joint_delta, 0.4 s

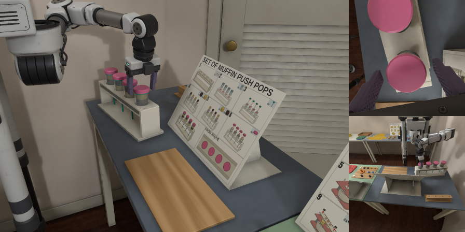R joints -74 103 81 138 78 96 19, 548 57 173, -2 19 -98, 99 11 0, 78. Torso joints 601. Base. Camera 187 -840 550, 43 78 -45, 88 -48 0

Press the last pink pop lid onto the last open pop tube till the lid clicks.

R486507458491464510515500 B500500500
